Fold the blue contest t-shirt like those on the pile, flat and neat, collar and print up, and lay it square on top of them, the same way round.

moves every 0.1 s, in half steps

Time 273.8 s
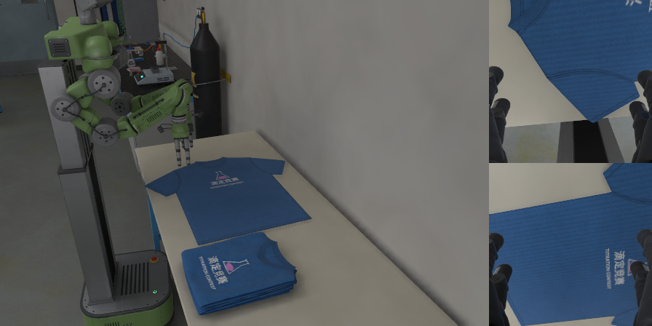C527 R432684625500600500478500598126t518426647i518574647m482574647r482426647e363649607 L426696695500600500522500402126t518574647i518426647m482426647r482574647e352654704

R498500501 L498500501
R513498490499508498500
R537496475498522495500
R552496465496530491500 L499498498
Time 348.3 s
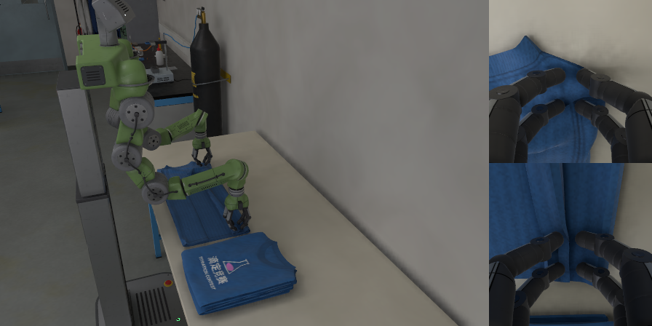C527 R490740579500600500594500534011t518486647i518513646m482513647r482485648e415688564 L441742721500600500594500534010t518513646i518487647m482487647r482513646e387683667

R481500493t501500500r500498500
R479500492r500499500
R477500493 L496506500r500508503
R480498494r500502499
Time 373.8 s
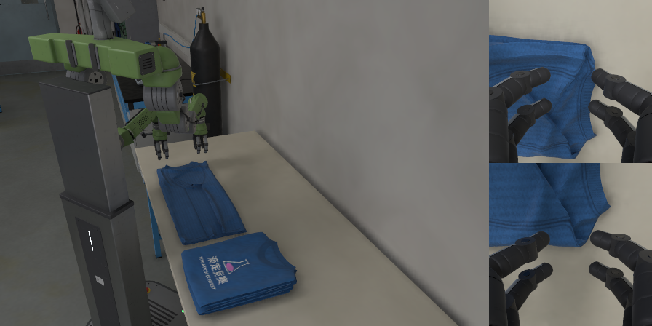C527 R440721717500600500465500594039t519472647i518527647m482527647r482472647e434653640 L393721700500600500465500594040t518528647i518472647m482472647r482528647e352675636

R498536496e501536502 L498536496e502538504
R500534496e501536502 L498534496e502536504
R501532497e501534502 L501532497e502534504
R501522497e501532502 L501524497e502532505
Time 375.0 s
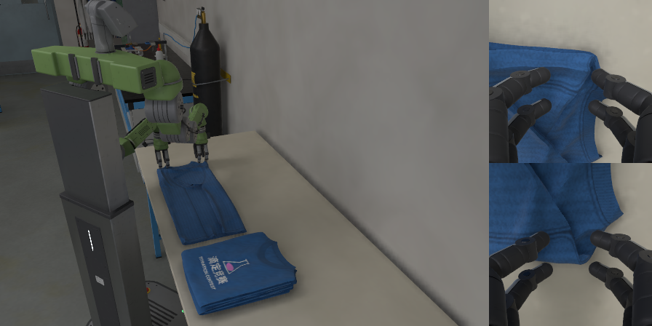C527 R440733717500600500465500594039t519472647i518527647m482527647r482472647e434664640 L393733699500600500465500594040t518528647i518472647m482472647r482528647e352686636

R499530498 L499532498500502500500
R500532496 L499532498
R500530496501500497500 L499530498500500500500
R501516497 L499518498
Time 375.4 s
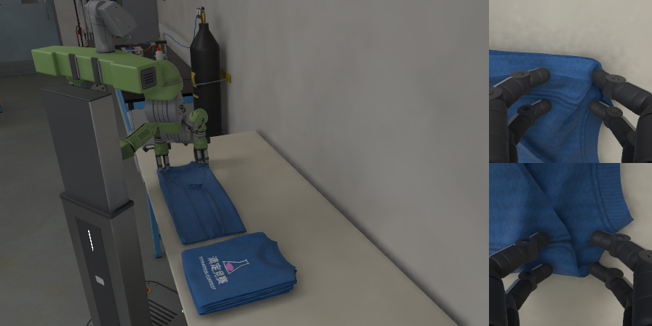C527 R440739717500600500465500594039t519472647i518527647m482527647r482472647e434664641 L393739700500600500466500594040t518528647i518472647m482472647r482528647e351688636

hold
R501498497
hold
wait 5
R500502496 L501504497
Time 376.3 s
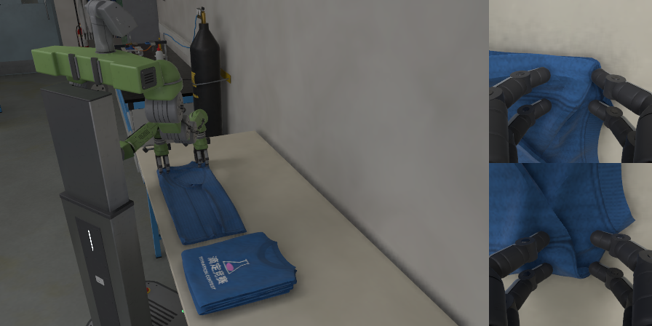C527 R440740717501600500465500594039t519472647i518527647m482527647r482472647e434664641 L393740700500600500466500594040t518528647i518472647m482472647r482528647e351689635

R500508496 L501510497
R501512497 L501512497
R501510497 L501510497
R500508496 L499508498
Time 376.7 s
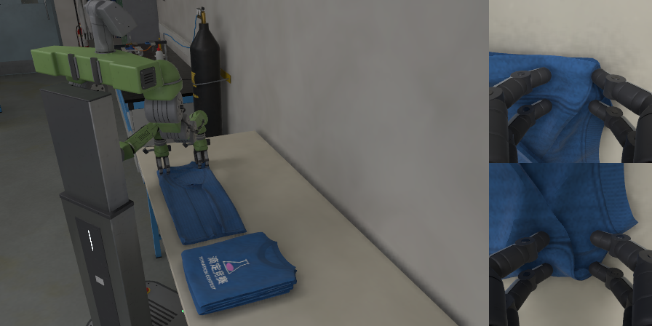C527 R440741717501600500465500594039t519473647i518527647m482527647r482473646e434664641 L393742699500600500466500594039t518528647i518473646m482473646r482528647e351689635

L499508498
Rt499499500
Li500498501
Rt499501500i500499500m500498500r500500501 Lt500498500i500500501m500501500r500498500
Rt500504500i500494499m500494499r500505500 Lt500496499i500506499m500506499r500493498
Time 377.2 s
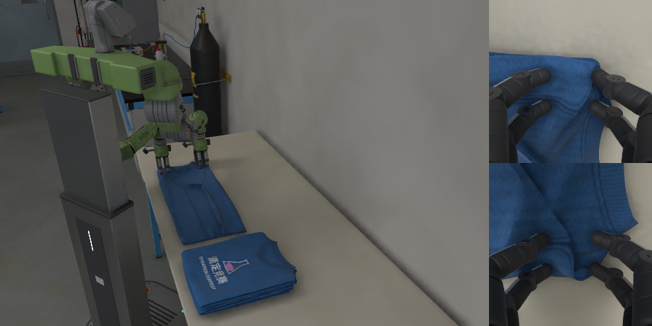C527 R440742717501600500465501594038t518473646i518527647m482527647r482473646e434664642 L393742699500600500466501594038t518527647i518473646m482473646r482528647e351689636

R502506495t500510498i500485496m500484496r500514497 L500506496t500489497i500515496m500516496r500484496
R501506493t500519493i500473489m500472489r500527490 L499506494t500481493i500527490m500528490r500473490
R502506495t500524490i500468485m500467484r500534485 L500506496t500476490i500533485m500533485r500467485
R502504495t500517494i500478491m500478490r500523491 L502502495t500481492i500525488m500525488r500475488
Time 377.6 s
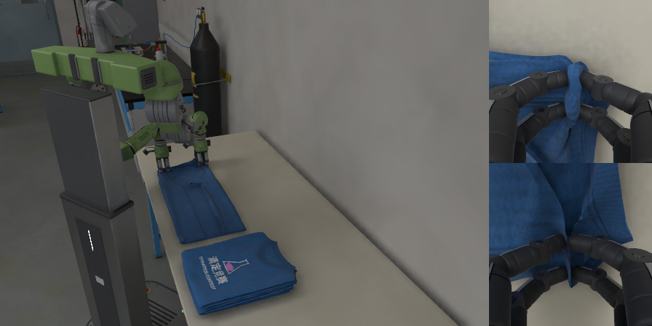C527 R441743716501600500465501594000t518490641i518505639m482507640r482491640e434665641 L393743699500600500466500594003t518512642i518493640m482492641r482508641e351689635

R501500493t500506500i500493500m500490498r500511498 Lt500490497i500512496m500514495r500487495
R500498491t500503500i500497501m500494499r500507499 L499500494t500493499i500508499m500510498r500491498
R502500490t500502500i500499501m500496500r500505500 L501500493r500490497
R503502492t500501501i500501502m500498501r500502501 L501502493r500490497
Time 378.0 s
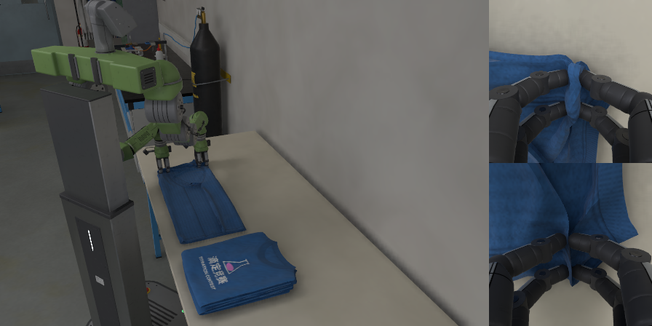C527 R441742715501600500465500594000t518489643i518506642m482508643r482491643e434666639 L394742698500600500466500594004t518512644i518492642m482492643r482509643e351689634

R503502492 L501502493t500492498i500510497m500510496r500489496
Rt500503500i500497500m500494499r500505499 L501502493t500491497m500511495r500488495
R503504492t501504499 L501502493t500489496i500512495m500513494r500486494
R502504490t501505498i500493498m500491497r500508497 L501502493t500483492i500521489m500522489r500477489
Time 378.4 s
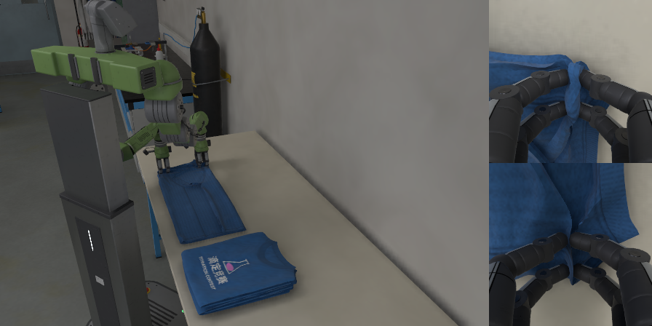C527 R441742715501600500465500594000t518491644i518507643m482508644r482491644e435667639 L394742697500600500466500594003t518512644i518493643m482492643r482509643e350689634

R502504490t500506498i500492497m500490496r500509497 L503502492t500481491i500523487m500524487r500475487
Rt500512495i500484493m500482492r500517492 L503502492t500475486i500531480m500532479r500468479
R502504490t500513494i500482491m500480490r500520490 L501502493m500533479r500467479
L501502493m500532479
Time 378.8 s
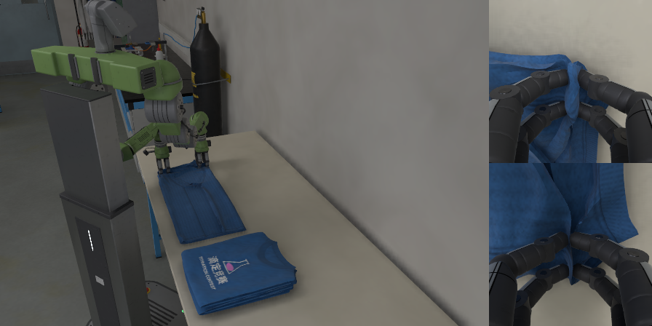C527 R442742714501600500465500594000t518491644i518506644m482508644r482492644e435668638 L394742697500600500466500594002t518510644i518493643m482492643r482509643e350689634

Rt500512495i500484492m500482492r500518492 Li500530481m500532480r500468480
Rt500511495m500483492r500517492 Lt500477487m500531480
Rt500512494i500483491m500481491r500519491 Lt500476486i500531480m500532479
Rt500521488i500471482m500469481r500530482 Lt500475485i500532479m500533478r500466478
Rt500525485i500466477m500464476r500535476 L501504497m500534478
Ri500466476m500464475
Rt500525485r500536476
Rm500464475
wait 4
R501494493 L501492493
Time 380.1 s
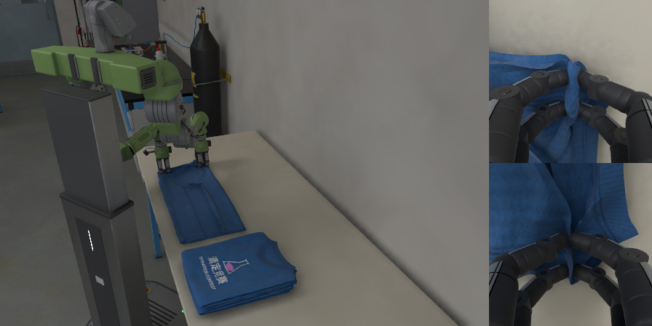C527 R442742714501600500465500594000t518493644i518506644m482508644r482492644e435668637 L394742696500600500466500594001t518510644i518493643m482492643r482509643e350689634

R503484488 L502482490
R504478485501500502500 L505476487
R503476483r500536475 L505476482
R505476482 L505476482503500501500m500534477
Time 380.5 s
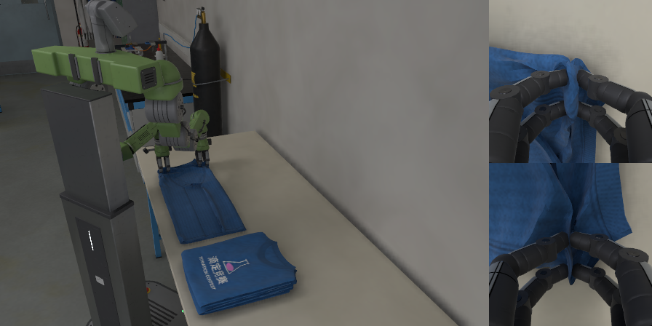C527 R442738711500600501465499594000t518493644i518506644m482508644r482492644e435671634 L395738694500600500466500594001t518510644i518493643m482492643r482509643e350689632

R507476481503500501500 L505478482
R508476479 L508476479503500501500
R510474474503500501500 L510474474503500503500
R511472471505500502500 L511472471503500503500
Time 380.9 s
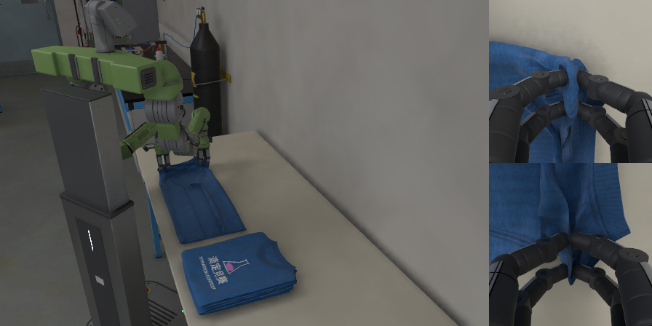C527 R444733707499600503465497594000t518493644i518506644m482508644r482492644e436674628 L396733690499600503466497594001t518510644i518493643m482492643r482509643e349687630

R510472469 L510472469503500501500
R510472469503500501500 L513472470504500500500
R510472469503500503500 L511474471505500502500
R511474471503500503500 L511472471503500503500
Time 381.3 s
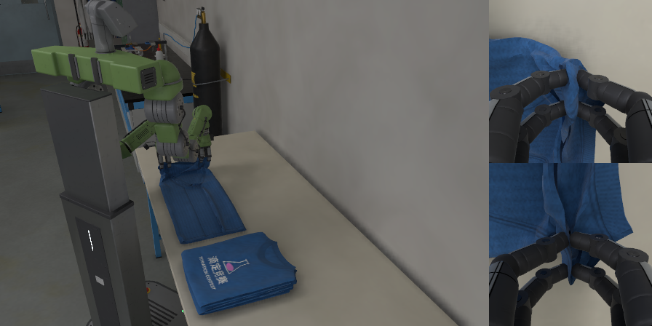C527 R446727701498600507465493594000t518493644i518506644m482508644r482492644e436678621 L399727684498600506466493594001t518510644i518493643m482492643r482509643e347686628

R511472471503500501500 L510472469503500501500
R512470468503500501500 L510472469503500501500
R511470466503500501500 L511470466503500501500
R511470466 L511470466503500501500
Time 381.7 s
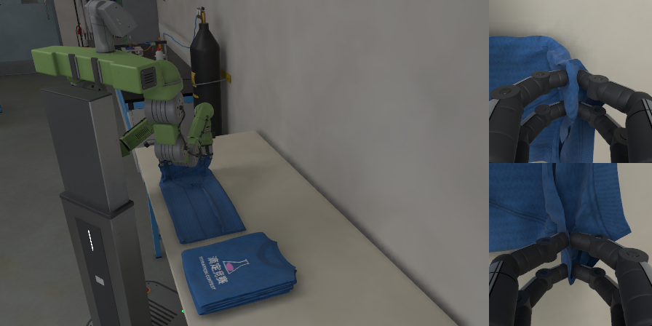C527 R449720694497599509465490593000t518493644i518506644m482508644r482492644e437679615 L401720677497600509466491593001t518510644i518493643m482492643r482509643e346683627

R511470466502500499500 L511470466503500501500r500466477
R511472466503500501500 L511470466
R511472466 L511472466501502502500
R512470468501500502500i500466476 L511472466503502501500
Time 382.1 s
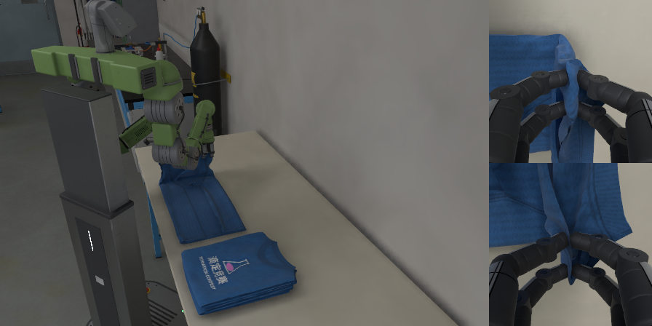C527 R451715688496599511465488593000t518493644i518506644m482508644r482492644e437679610 L403715671496599510466489593001t518510644i518493643m482492643r482509643e345679626

R514470467 L511470466503500501500
R513470466503500501500 L511470466
R510472469 L510472469503500501500
R506484480 L506482480
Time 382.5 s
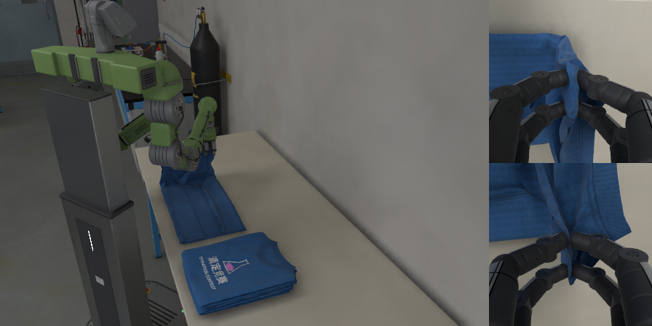C527 R454708680495599513465486593000t518493644i518506644m482508644r482492644e438678605 L406708663495599513466487593001t518510644i518493643m482492643r482509643e344675626

R501494493
hold
hold
Re498490496 Le495474498
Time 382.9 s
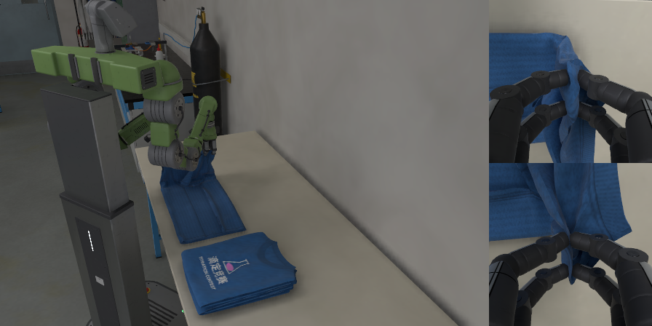C527 R454707680495599513465486593000t518493644i518506644m482508644r482492644e438677604 L407707662495599513466486593001t518510644i518493643m482492643r482509643e344674626

Le495474498
hold
hold
hold
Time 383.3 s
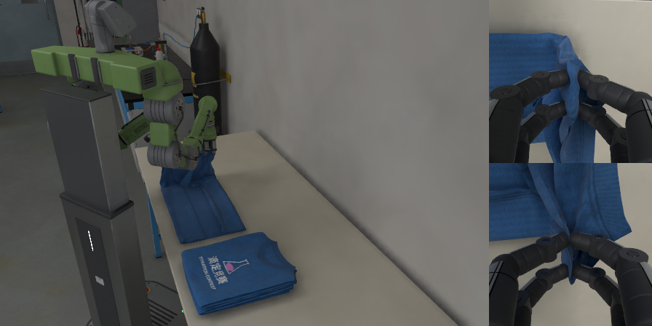C527 R454707680495599513465486593000t518493644i518506644m482508644r482492644e438676604 L407707662495599513466486593001t518510644i518493643m482492643r482509643e344674626

hold
B499499500
B496495500
B489486500
B482477500
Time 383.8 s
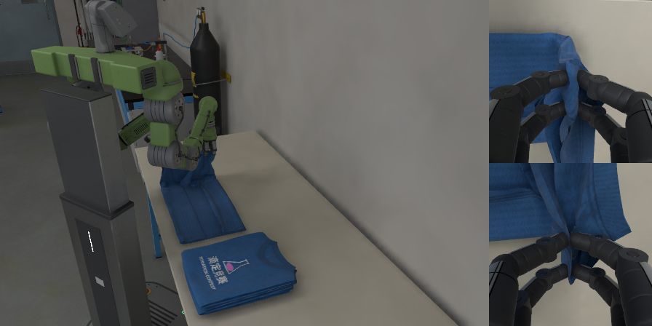C527 R455707678496599512465487593000t518493644i518506644m482508644r482492644e439676601 L407707660496599512466487593001t518510644i518493643m482492643r482509643e345674623

B475469500
B469461500
B464455500
B462452500
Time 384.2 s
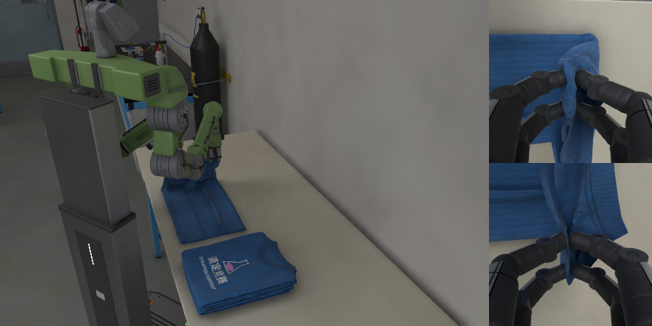C527 R462707657496599513465486593000t518493644i518506644m482508644r482492644e446676581 L415707639495599513466486593001t518510644i518493643m482492643r482509643e352674603

B461451500
B460451500
B461452500
B464454500
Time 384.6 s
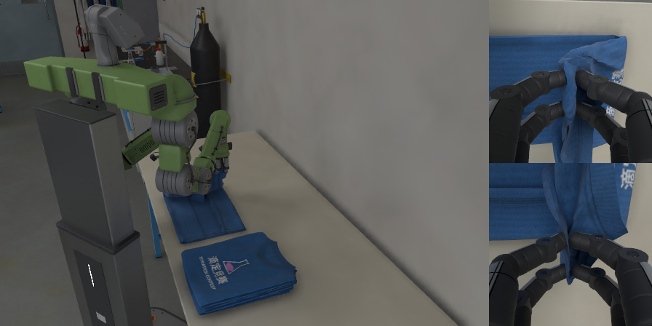C527 R472707631495599513465486593000t518493644i518506644m482508644r482492644e455676555 L424707613495599513466486593001t518510644i518493643m482492643r482509643e361674577

B468459500
B472466500
B478473500
B485481500
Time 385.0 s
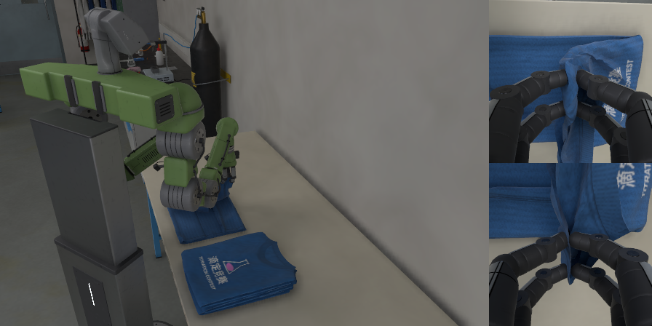C527 R479707611495599513465486593000t518493644i518506644m482508644r482492644e462676536 L431707593495599513466486593001t518510644i518493643m482492643r482509643e368674558

B493491500
R496502506
hold
hold
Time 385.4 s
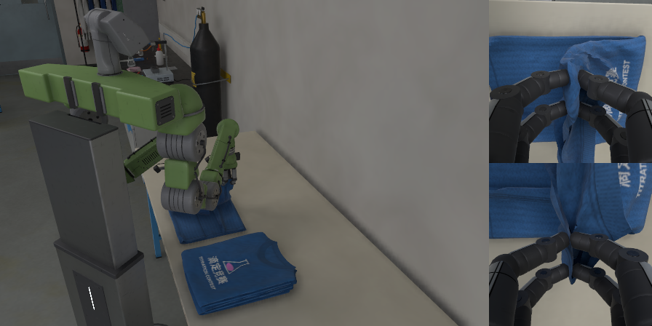C527 R479707609495599513465486593000t518493644i518506644m482508644r482492644e463676533 L432707592495599513466486593001t518510644i518493643m482492643r482509643e369674555

hold
hold
hold
hold
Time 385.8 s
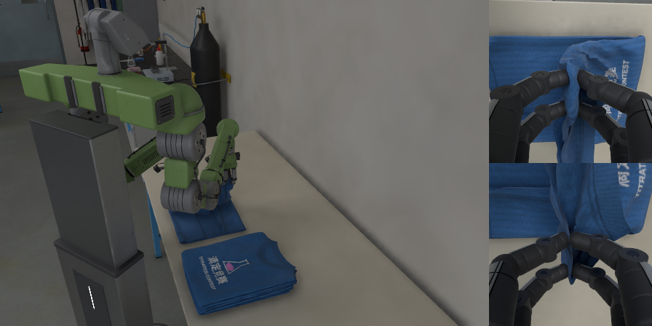C527 R479707609495599513465486593000t518493644i518506644m482508644r482492644e463676533 L432707592495599513466486593001t518510644i518493643m482492643r482509643e369674555

hold
hold
hold
R503510488 L503510488
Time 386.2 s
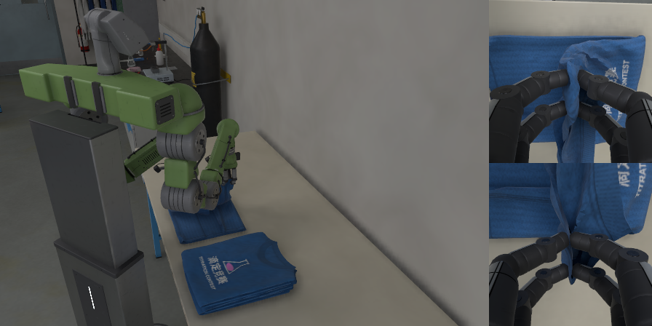C527 R479707609495599513465486593000t518493644i518506644m482508644r482492644e463676533 L432707592495599513466487593001t518510644i518493643m482492643r482509643e369674555

R507522477503500501500 L507522477503500501500
R510526474 L508526474e495512498
R511526475 L509526476e495504498
R509526476e500510489 L509526476502500499500e496508500
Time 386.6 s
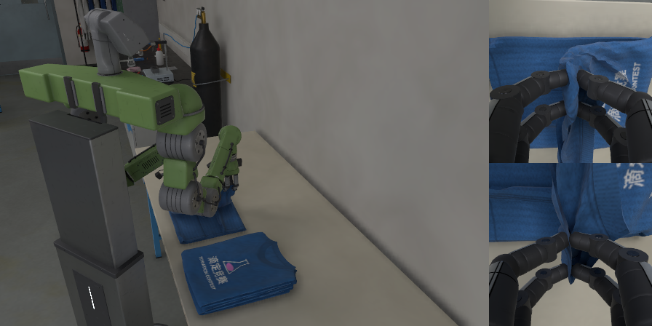C527 R481712605495599514465485593000t518493644i518506644m482508644r482492644e462680528 L433712588495599514466485593001t518510644i518493643m482492643r482509643e368676555

R508526479503500501500e500502489 L509528476e496508500
R507526477e497500484 L509526476502500499500e498506501
R508526474 L508526474
R511526475504502500500 L508526474503500501500i500532479
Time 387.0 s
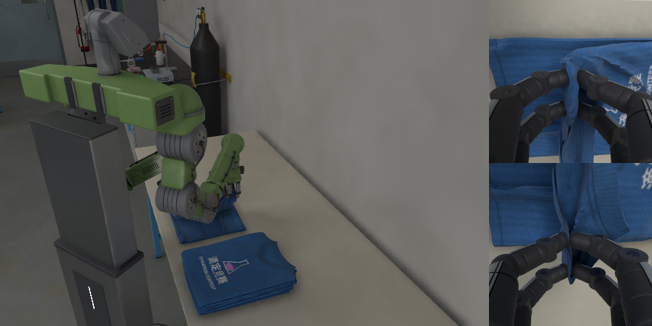C527 R483719600494599515465484592000t518493644i518506644m482508644r482492644e461682522 L436719582495599515466484593001t518510644i518493643m482492643r482509643e368679555

R509528476 L509526476
R507528477 L510526478
R507526477 L507526477502500499500
R507524477503500501500 L506526475503500501500
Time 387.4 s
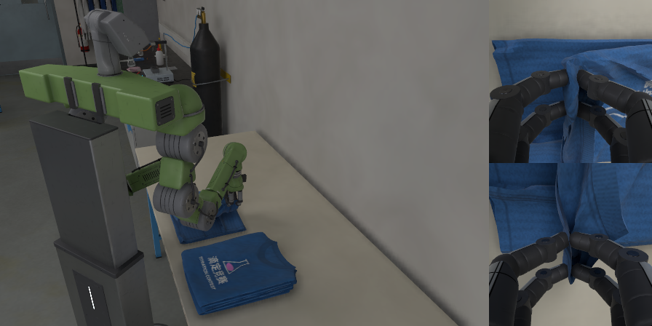C527 R486725595494598516466483592000t518493644i518506643m482508644r482492644e460685517 L438725577494598517466482592001t518510644i518493642m482492643r482509643e368682556

R507524477 L505526478
R507526477503500501500 L505524478
R507524477 L507524477502500499500
R507526477 L507526477
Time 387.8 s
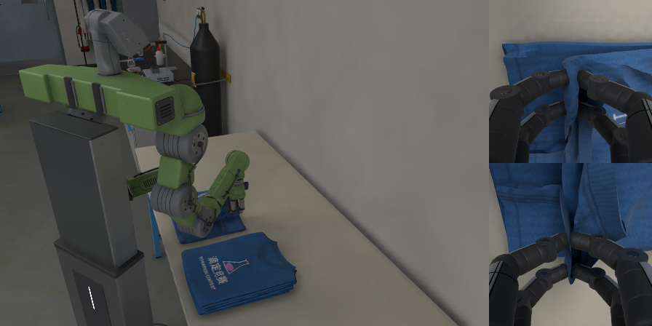C527 R487730591493598518466480592000t518493644i518506643m482508644r482492644e459688512 L439730573493598518466481592001t518510644i518493642m482492643r482509643e369685556

R507526477502500499500 L507526477503500501500
R506526475 L506524475
R506524475 L506522475
R504514485 L503516483
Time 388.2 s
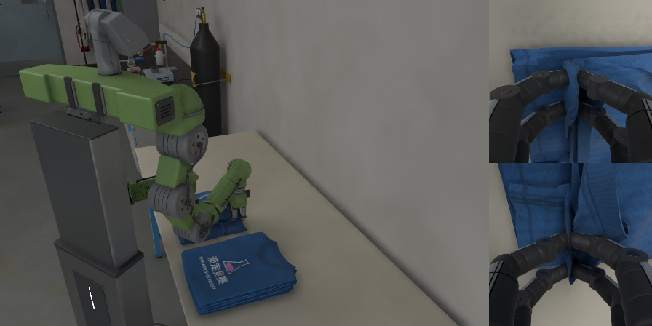C527 R489736585493598519466480592000t518493644i518506643m482508644r482492644e456689507 L441736568492598520466479592001t518510644i518493643m482492643r482509643e370687556

R502502495
R499500498
hold
hold
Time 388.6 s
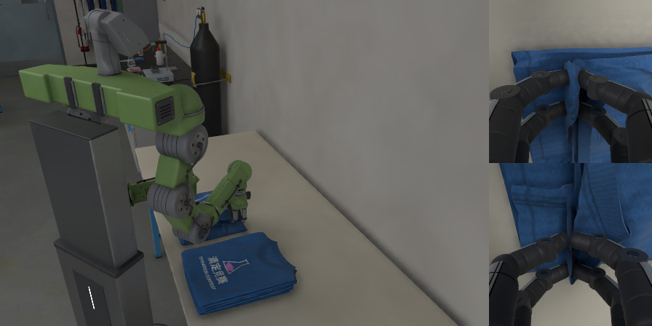C527 R489737585493598519466480592000t518493644i518506643m482508644r482492644e456689507 L442737567492598519466479592001t518510644i518493643m482492643r482509643e370687556

hold
hold
R502500495 L500500496
R507502490 L502502490
R508504490 L503504488
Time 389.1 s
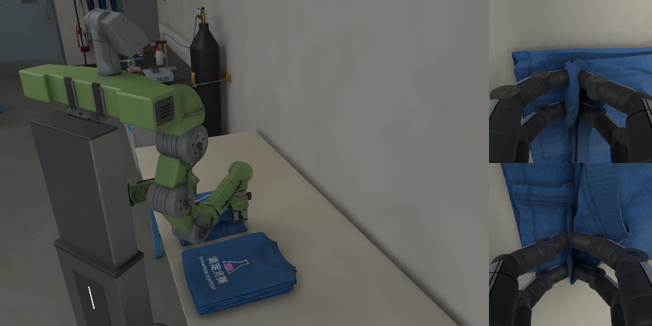C527 R490737584493598519466480592000t518493644i518506643m482508644r482492644e456689506 L442737566493598519466479592001t518510644i518493643m482492643r482509643e371687556

R507504490 L503504488
R507504490 L503504488
R508504490t500524485i500466477r500536476 L501504488t501475486m500533478r500466478
Rt500516491i500476486m500474485r500526485 L501504493t501483491i500523487m500524486r500475486
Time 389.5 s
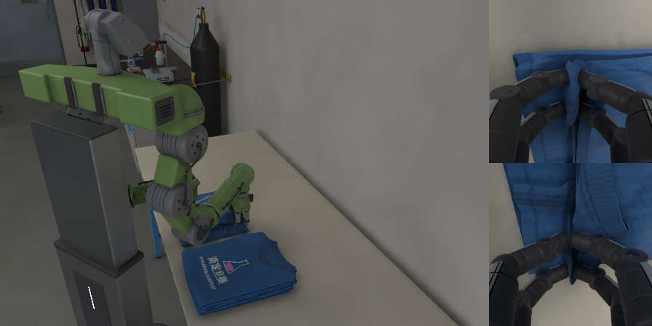C527 R492738582493598519466480592000t518493644i518506643m482508644r482492644e456690506 L443738564493598520466479592001t518510644i518493643m482492643r482509644e371688556

Rt500500499i500497498m500495497r500505497 Lt501498499i500503499m500504498r500495498
Rt500488502i500513503m500511502r500489502 Lt500509502i500488504m500489503r500511503
Rt500486502i500516503m500514502r500486502 Lt500512502i500484504m500486503r500513503
Rt500487502i500518503m500516503r500485503 Lt500512502i500483504m500485503r500515503
